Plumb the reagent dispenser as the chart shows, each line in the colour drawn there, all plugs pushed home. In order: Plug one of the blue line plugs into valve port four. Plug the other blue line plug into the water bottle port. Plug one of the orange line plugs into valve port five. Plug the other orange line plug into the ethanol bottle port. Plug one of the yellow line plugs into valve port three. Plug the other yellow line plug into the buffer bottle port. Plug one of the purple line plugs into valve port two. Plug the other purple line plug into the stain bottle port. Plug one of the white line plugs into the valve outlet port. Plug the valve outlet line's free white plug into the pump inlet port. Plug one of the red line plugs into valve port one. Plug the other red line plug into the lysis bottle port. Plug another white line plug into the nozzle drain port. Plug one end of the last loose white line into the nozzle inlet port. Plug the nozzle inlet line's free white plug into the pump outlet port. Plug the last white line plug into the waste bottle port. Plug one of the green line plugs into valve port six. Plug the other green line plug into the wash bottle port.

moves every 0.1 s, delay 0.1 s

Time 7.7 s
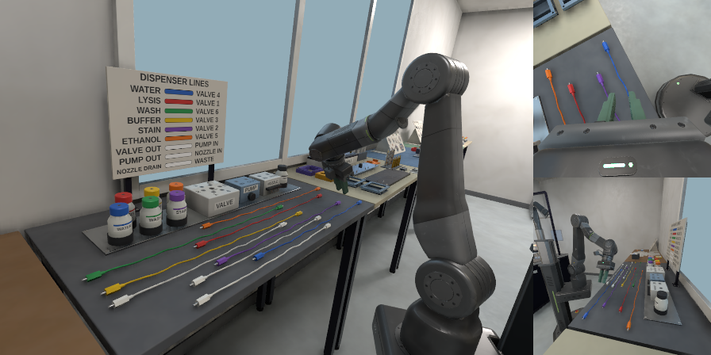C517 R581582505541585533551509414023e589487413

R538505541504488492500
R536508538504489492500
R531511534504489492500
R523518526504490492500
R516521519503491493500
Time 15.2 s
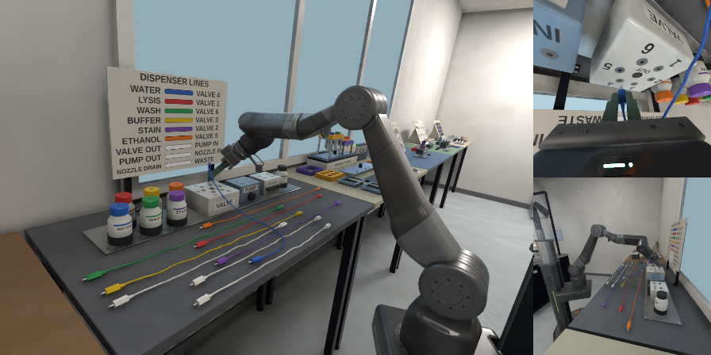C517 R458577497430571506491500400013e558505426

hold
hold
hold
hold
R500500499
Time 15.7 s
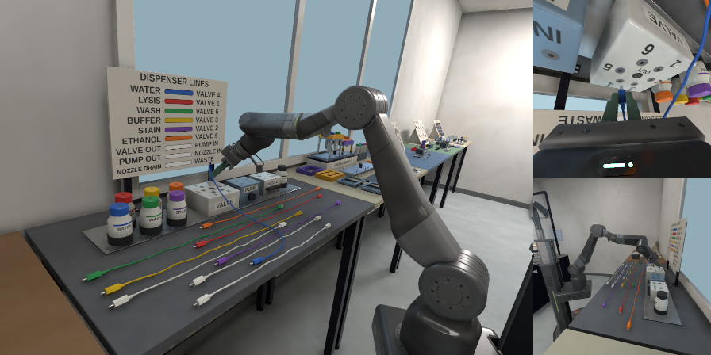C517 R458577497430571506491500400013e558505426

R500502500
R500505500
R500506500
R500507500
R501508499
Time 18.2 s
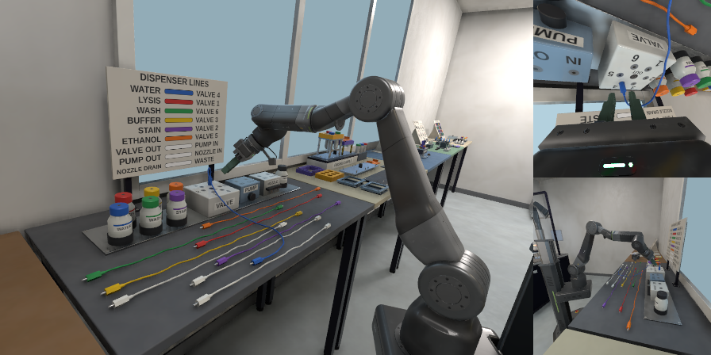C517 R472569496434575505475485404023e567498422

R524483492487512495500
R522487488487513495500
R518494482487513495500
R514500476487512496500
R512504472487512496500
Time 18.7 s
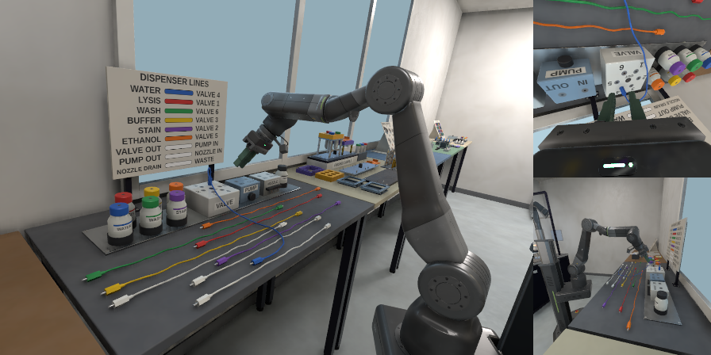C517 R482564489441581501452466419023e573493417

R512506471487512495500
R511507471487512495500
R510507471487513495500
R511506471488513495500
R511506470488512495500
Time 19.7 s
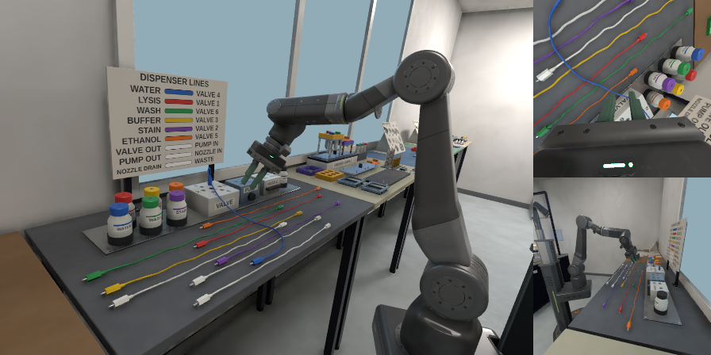C517 R493572458451586485419449472023e581487404

R511507471487513495500
R511507471487512495500
R511507472487512495500
R511507471487512495500
R511506471487512496500
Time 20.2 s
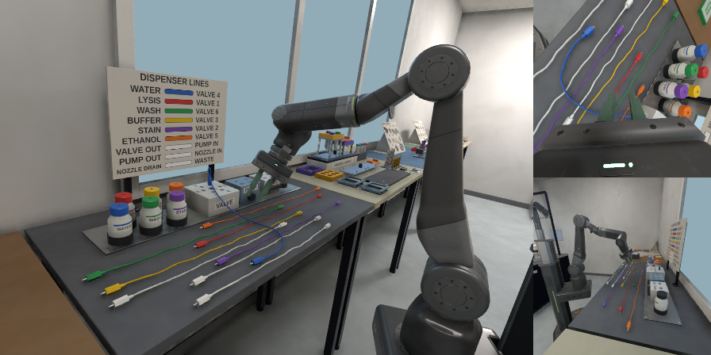C517 R497576445454585476412453502023e584486400

R511506471487512496500
R511507472487513495500
R511507472487513495500
R510507471487512495500
R510507472487512496500
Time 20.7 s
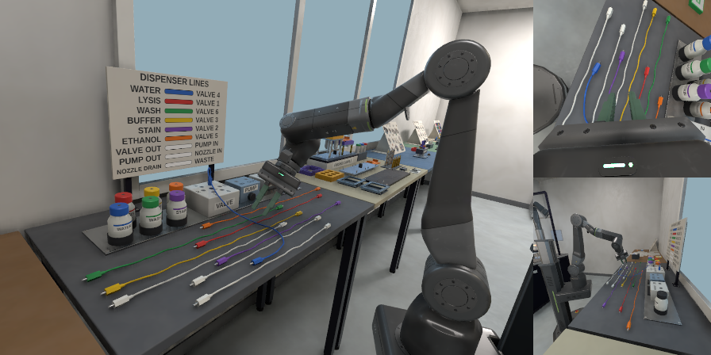C517 R503580428453581465413466536023e590484395

R511507472487512496500
R511508472487512495500
R509509473487512495500
R506512477487513495500
R503516482487513495500
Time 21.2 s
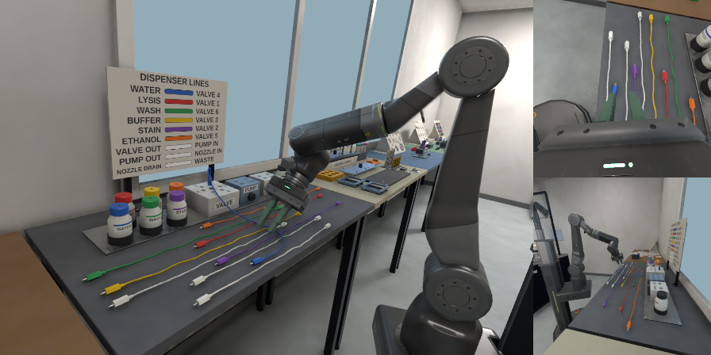C517 R507585414451576457423484561023e593483392

R499519488488511496500
R496520492490510497500
R496516495493508497500
R498510497495505498500
R499504499
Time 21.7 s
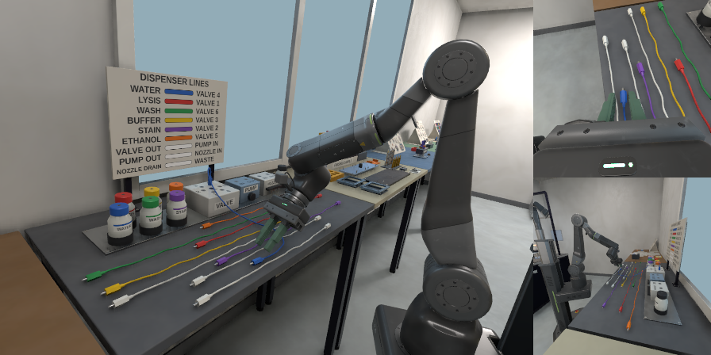C517 R505594409448572454433499574023e588484395

hold
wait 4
R500500500
hold
hold
hold
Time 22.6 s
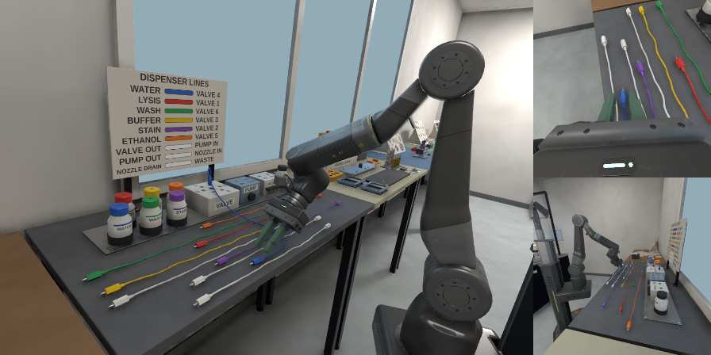C517 R505595410447571453434500575023e586484396

R499504499
R498509498
R497514497
R497516497
R498514498
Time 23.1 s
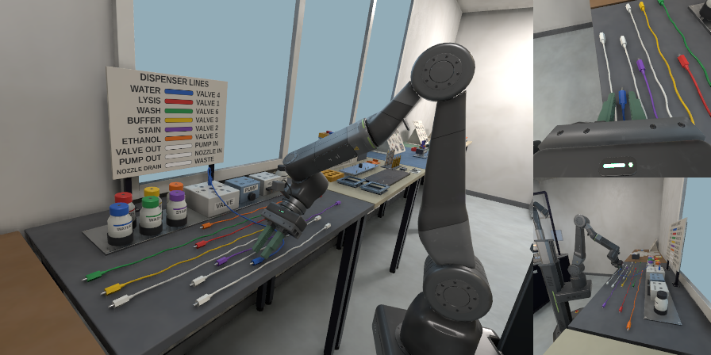C517 R504599409447571453434500575023e583485398

R499508498
hold
hold
R500501499500500500477
hold
hold
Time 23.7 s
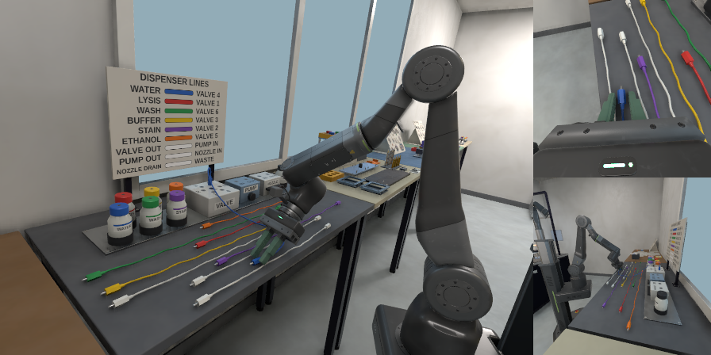C517 R503602409447571453434500575022e580487399

hold
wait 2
R500499500
R500495500501499500500
R500487499504498500500
R501478499507496500500
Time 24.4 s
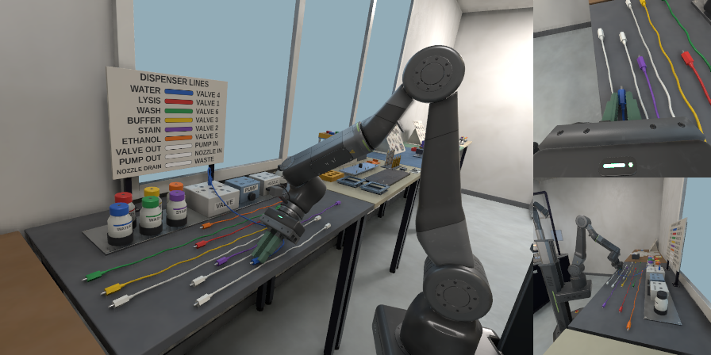C517 R503601409448571453433499574013e582486398

R498471500510493500500
R493469501513490500500
R487471501515489500500
R481474502515489500500
R475477503515489500500
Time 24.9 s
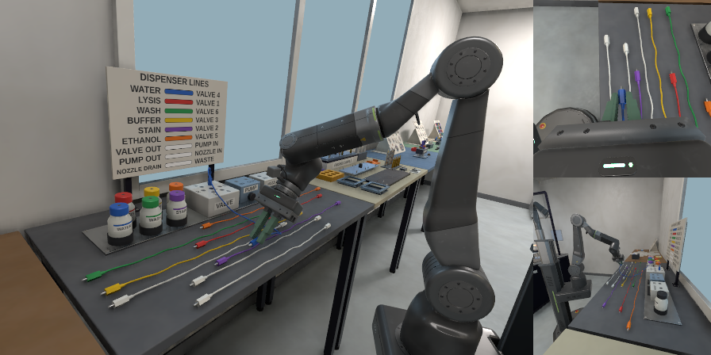C517 R499586409455581463422485561013e590483390

R472479504515489500500
R471480504515489500500
R471481504515489500500
R471481504516489501500
R472481504516489501500
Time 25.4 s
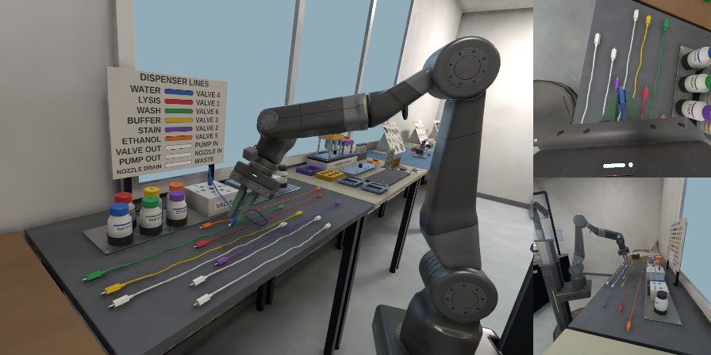C517 R484575412462590478411472537013e583485389

R472480504515489500500
R472480504515489500500
R471481504515489501500
R472481504515489501500
R472480505516489500500
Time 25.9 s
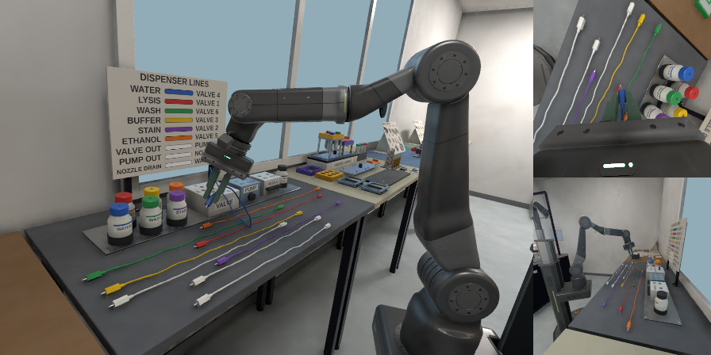C517 R469565414465594497407466509013e573487387

R472480504516489500500
R472481504515489500500
R472481504515489501500
R471484503515489501500
R470488501516488501500
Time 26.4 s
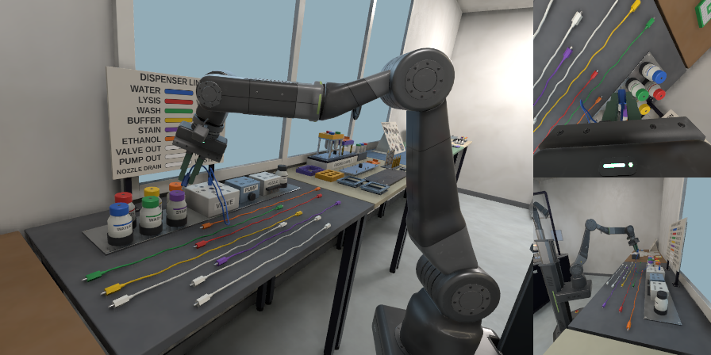C517 R453555417465592516407468480013e562492385

R468494500516489500500
R467498498515489500500
R466501496515489500500
R467502496516489501500
R467502496516489501500
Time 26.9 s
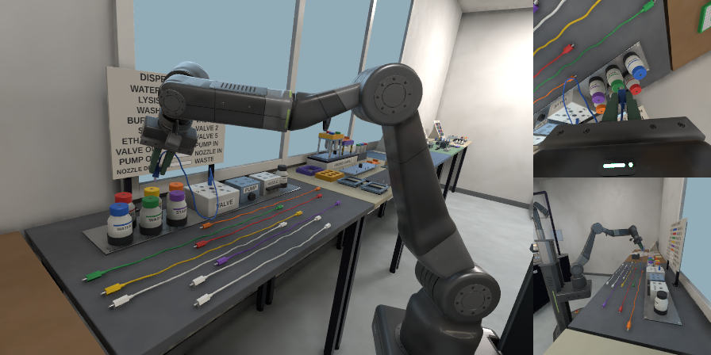C517 R435553417461585534414479454013e547501382

R467502497515488501500
R469507498515489500500
R474513500514490501500
R480521502512491501500
R487527505509493500500
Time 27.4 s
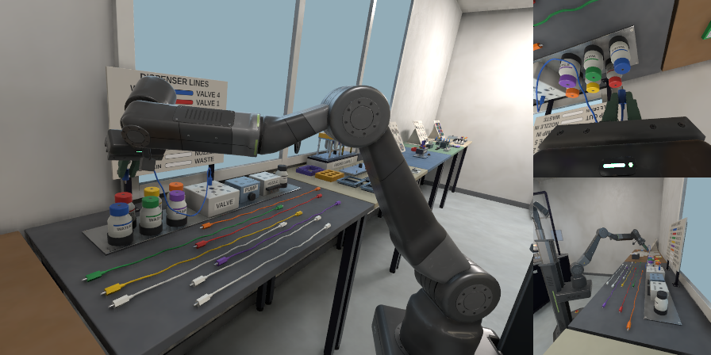C517 R419558416453574548425495434013e537509379

R491528507506495500500
R494524507
R496516506
R497508505
R498503503
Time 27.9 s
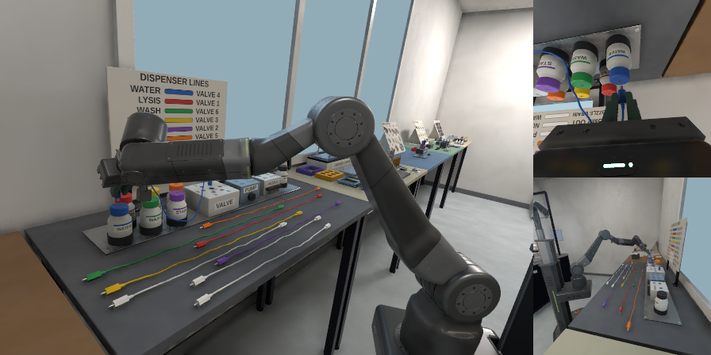C517 R414570419450571550429500429013e533513380

hold
hold
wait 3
R502498501
hold
hold
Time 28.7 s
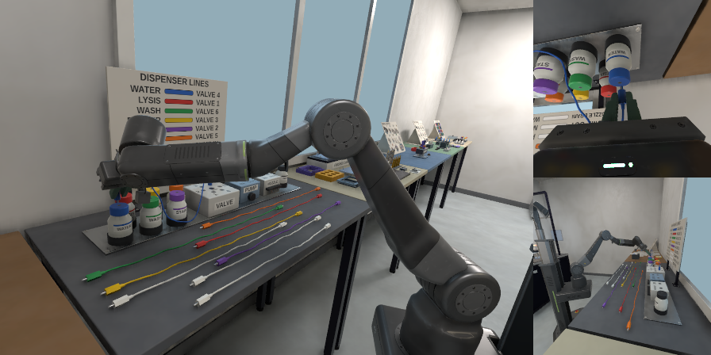C517 R414571420450571550429500429013e532513380

hold
R502501500
R503503500
R502506500
R502508501
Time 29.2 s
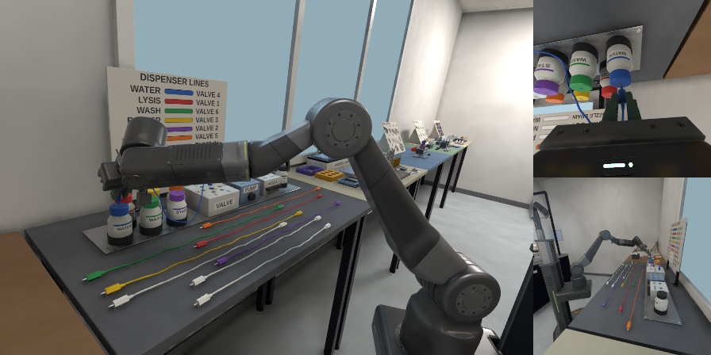C517 R414572420450571550429500429013e533513380

R502511501
R501512501499500499500
R501514501
R501515501498500497500
R501515501
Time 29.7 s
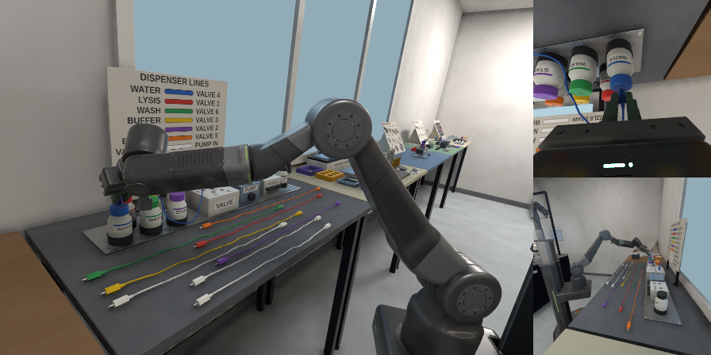C517 R414574420450570550429500429014e532514380

hold
hold
R501506500500500499500
R501502500500500500510
R501501500
R501501500500500499500
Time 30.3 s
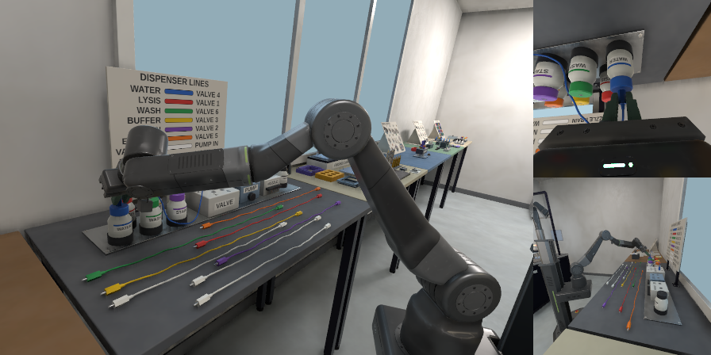C517 R414575420449570550429500429013e532514381

hold
hold
hold
R502498500
R504495498
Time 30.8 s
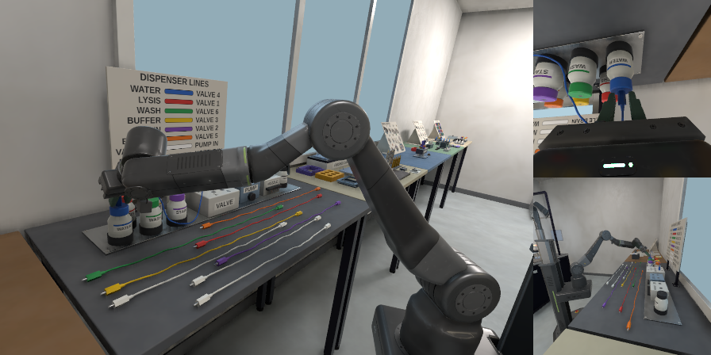C517 R414576420450570550429501429023e532514380

R508490494
R514482488500499498500
R520475483500497496500
R525470478500496494500
R529469477500495493500
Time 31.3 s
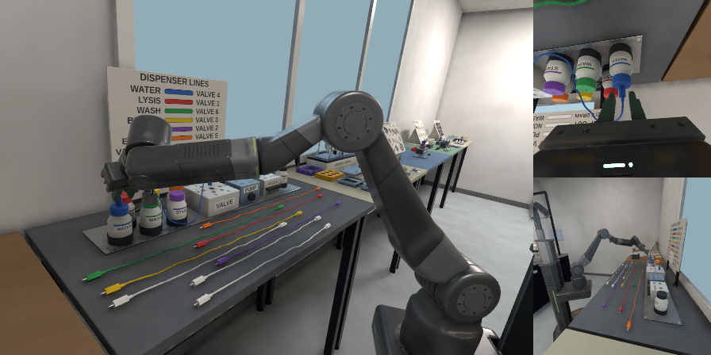C517 R420567414451572549431503427023e540507378

R532473484500493491500
R535479495501493490500
R538489512501493489500
R539497526500492489500
R540501535500492489500
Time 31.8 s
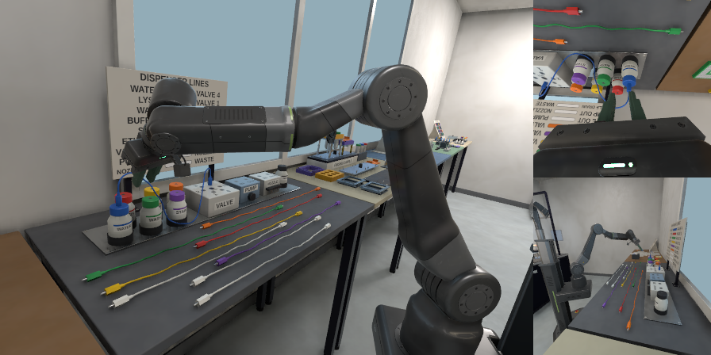C517 R438557411459580544443515419023e554496379

R540503537500493489500
R541504538501493488500
R541505538501492488500
R540504538501492489500
R540504538500492489500
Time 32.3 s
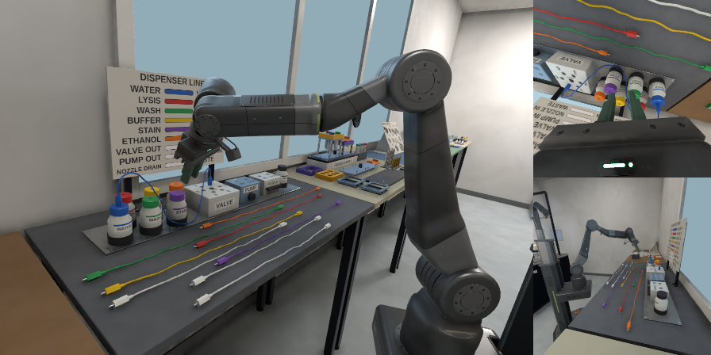C517 R460559430470587539460525412023e566490387

R540504538500493488500
R540504538501493488500
R541504538501492489500
R541504538501492489500
R541505538501492489500
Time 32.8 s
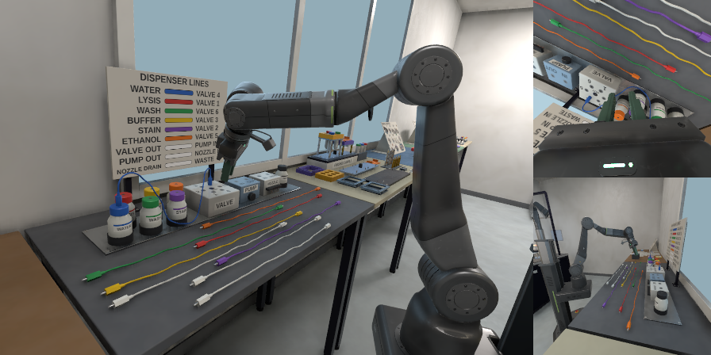C517 R479561448482592536477531408023e573488391

R540504537501493489500
R540504537501493489500
R539505538501492488500
R539505539501492488500
R537506540501492489500
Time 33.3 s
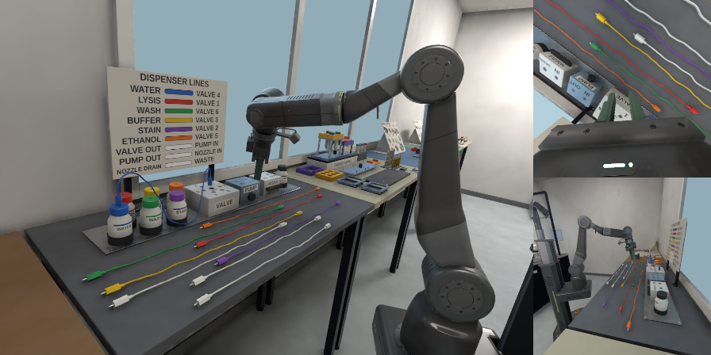C517 R501564468496594534498534406023e577487397

R535507541501493489500
R533508542501493489500
R532509543501492489500
R531509544501492489500
R531509544501492489500
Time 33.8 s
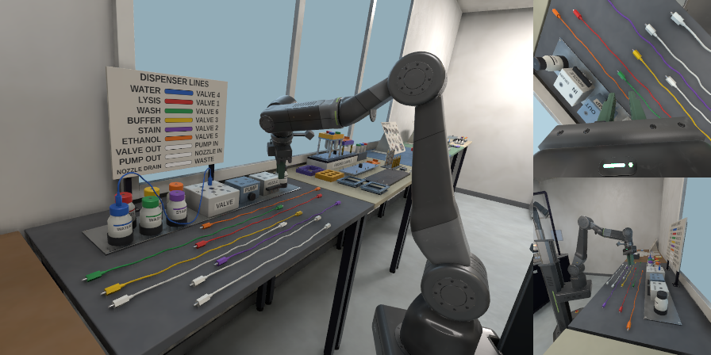C517 R522569492511593535520533408023e576490409

R531509543501492489500
R531508543502492489500
R531509544502492489500
R531509543501492489500
R531509543501493489500
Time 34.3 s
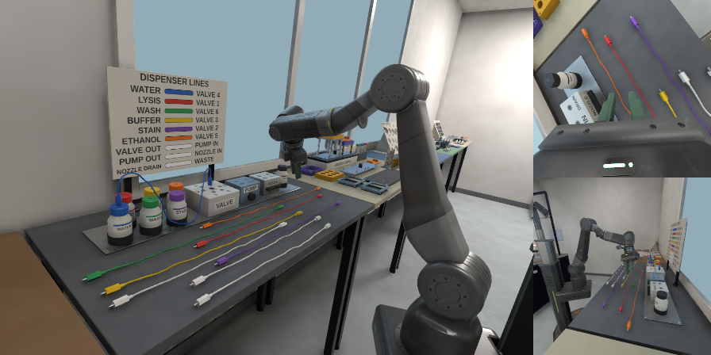C517 R537574513523590538538528412023e574494419

R531509543502493489500
R531509544502492489500
R532508543501492489500
R532508543501492488500
R531509543501492489500
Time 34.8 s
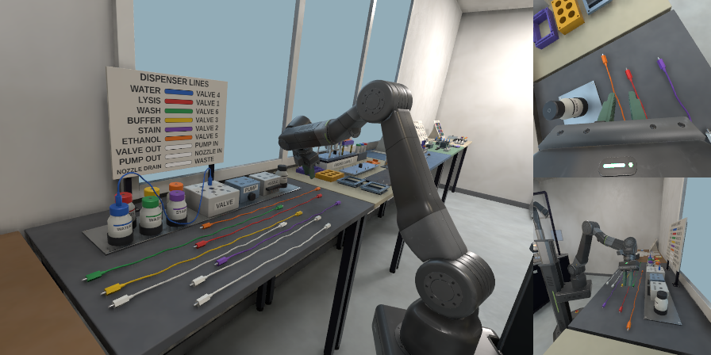C517 R556580539536583543557517419023e573503437

R529510542502492489500
R524512539502492489500
R516516536501492490500
R507520530501493491500
R501521523501495492500
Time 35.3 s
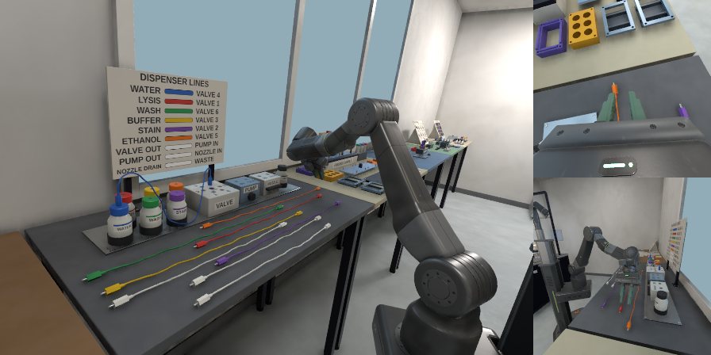C517 R569587560545574549570505429023e573515452

R497517514501496495500
R497511508501497497500
hold
R500501500
hold
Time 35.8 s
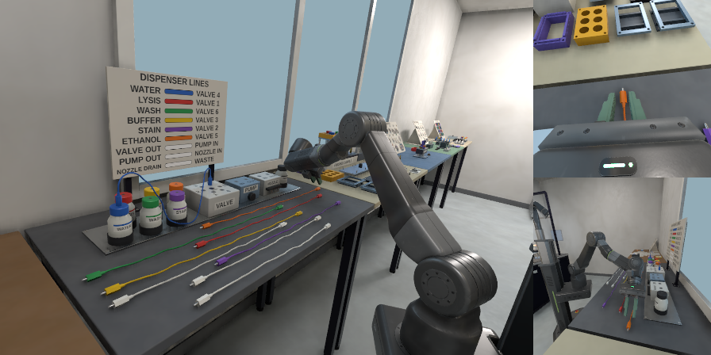C517 R568594567548571552574500433023e571520456

hold
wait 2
R500498498
hold
R500499498
hold
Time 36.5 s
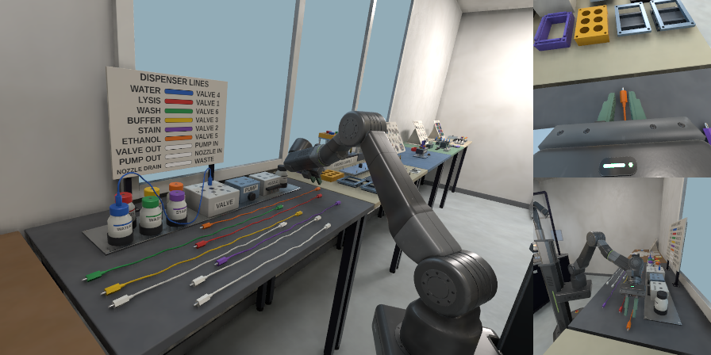C517 R568594566547571552574500433023e570520456

hold
R502503500
R503508501
R504514502
R505516503
R504513502
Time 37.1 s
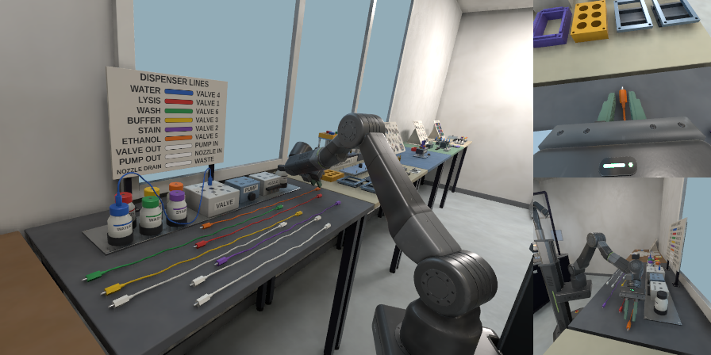C517 R569599567548571552574500433023e570521457

R503508501
hold
hold
R501498499500500500476
hold
hold
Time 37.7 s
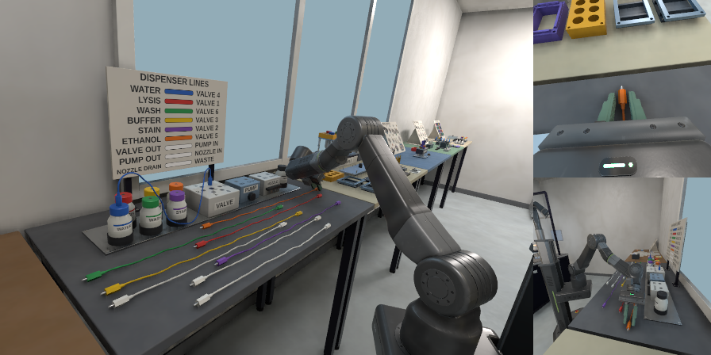C517 R570602568548571552574500433023e570523459

hold
R500499499
hold
R500498499
R501494499500500501500
R501488499500501502500
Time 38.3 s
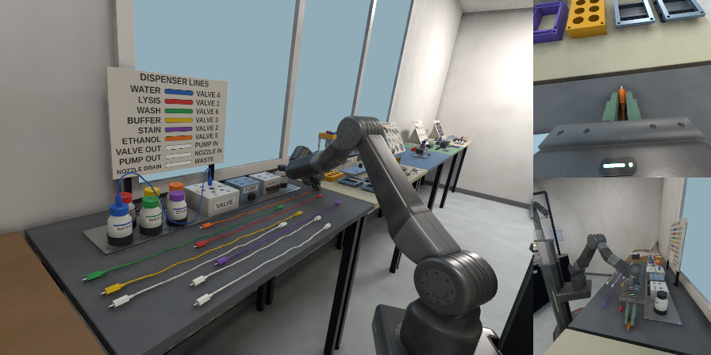C517 R570602568547571552574500433013e571523459

R500478497498502505500
R497470495496504508500
R491466489495506512500
R483468482494507514500
R475474474493507515500
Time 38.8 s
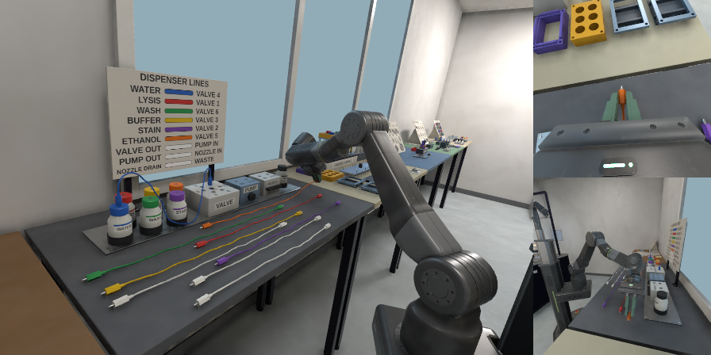C517 R567589565540580545569507428013e572517454

R469480468493508516500
R465483465493508516500
R465484464493508517500
R465484464493508517500
R466484465493508517500
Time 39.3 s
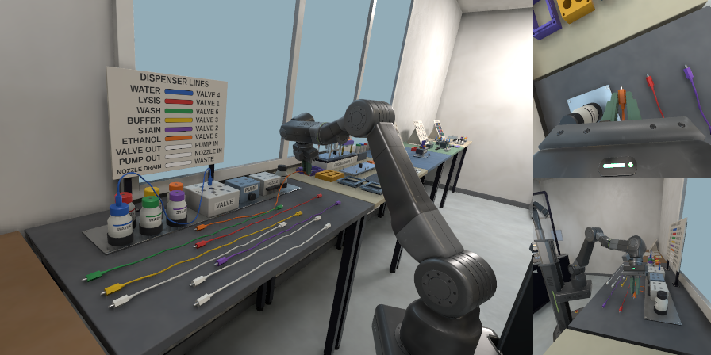C517 R549579549519593531554517417013e571509445

R466484465492507516500
R466483465493507516500
R465484464493508517500
R465484464493508517500
R466484465493508517500
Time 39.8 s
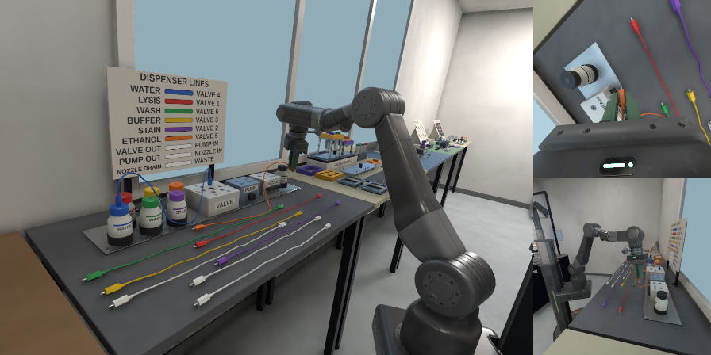C517 R529571531493598519535520409013e572502435

R466484465493507516500
R466484464492507516500
R465484464492508517500
R465487465493508517500
R465490466493508517500
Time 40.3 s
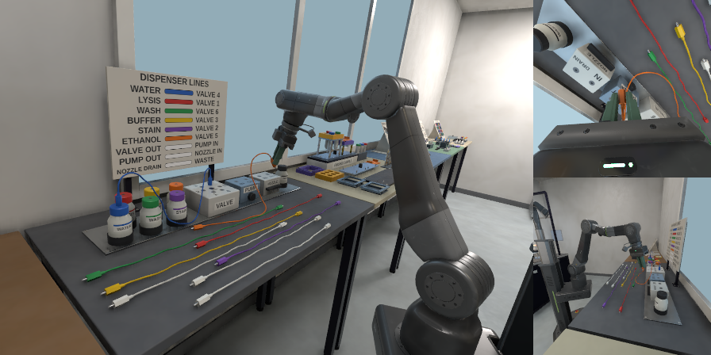C517 R510563513465593510516516403013e575496425

R464497466493507517500
R464505468493507516500
R464513472494507515500
R464519477494507515500
R466523484495506513500
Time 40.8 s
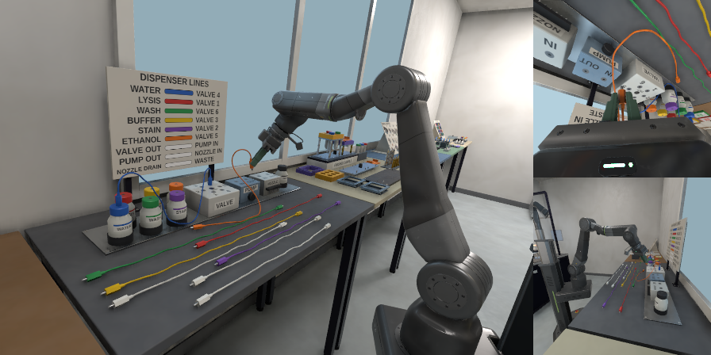C517 R491564499443582506500508400013e575493419

R468524491496505510500
R469522497497503507500
R471517500498502505500
R474510500
R479504500
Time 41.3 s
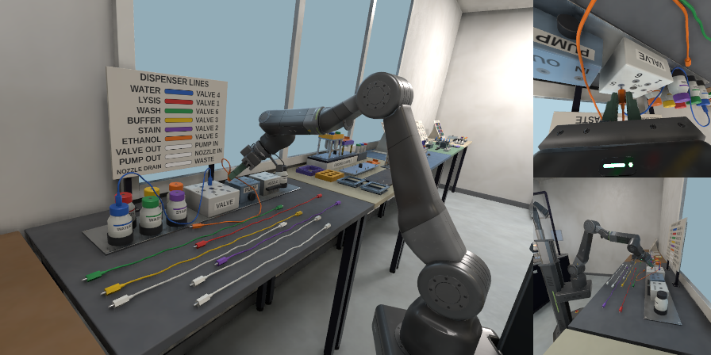C517 R472577495430571506491500400013e566499424

R487501500
R493500500
R497499499
hold
hold
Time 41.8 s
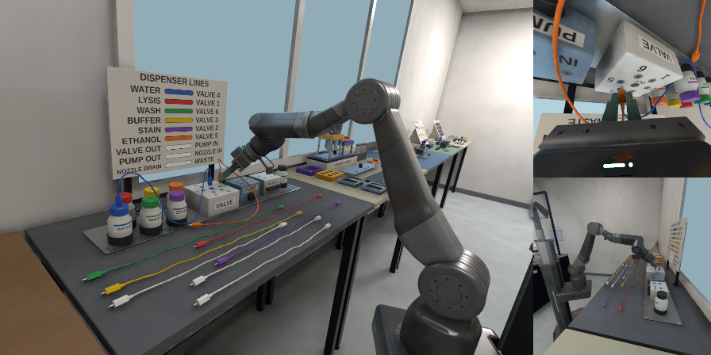C517 R466578496430571506491500400013e563501424

hold
hold
hold
R501501500
R501503500
R501505500
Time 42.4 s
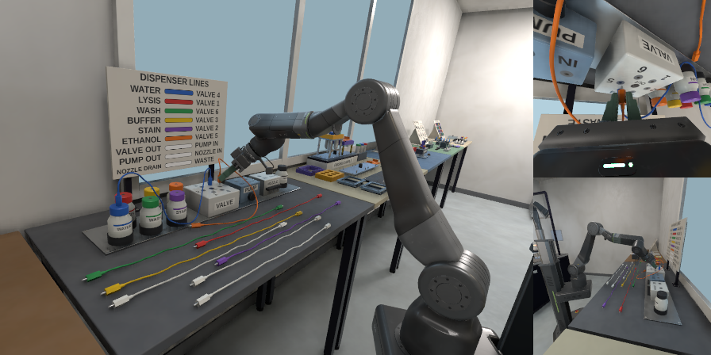C517 R467579496430571506491500400013e563501425

R501507499
R501510499500500499500
R501512499
R501513499500500498500
R501514499500500497500
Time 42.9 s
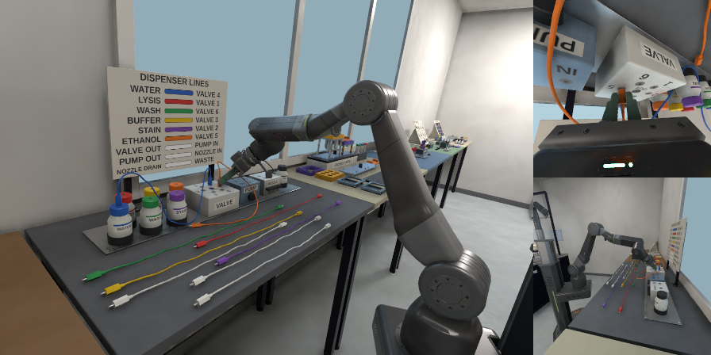C517 R467582496429571507491501400014e562502426

hold
hold
R501506499499500498500
R501502499499500499510
R501501499
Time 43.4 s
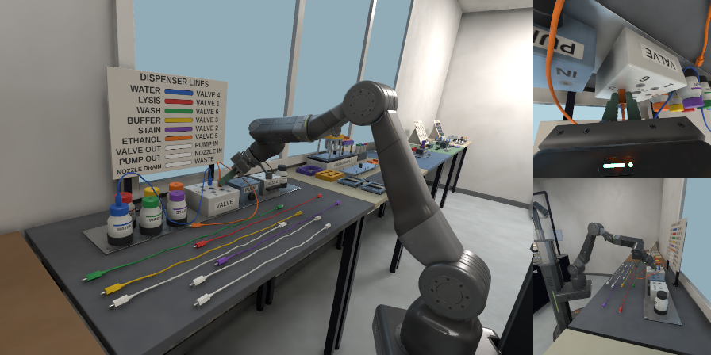C517 R467582496429570507491500400013e562502426

R501501499500500499500
hold
R502497498
R505494498
R509490498498502500500
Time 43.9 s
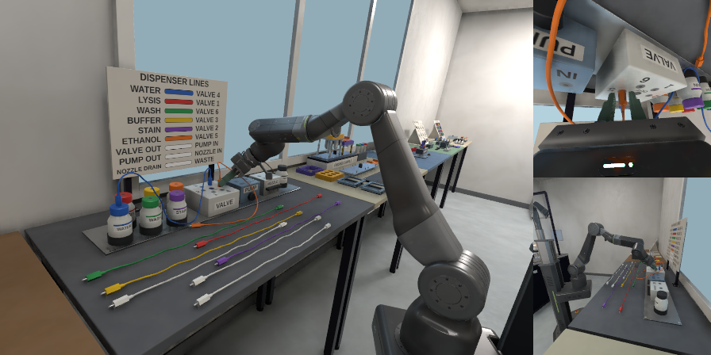C517 R467582496430571506491500400023e563502425

R516485498496504500500
R521480498494506500500
R523478498491509500500
R523480497489511499500
R522481497488512499500
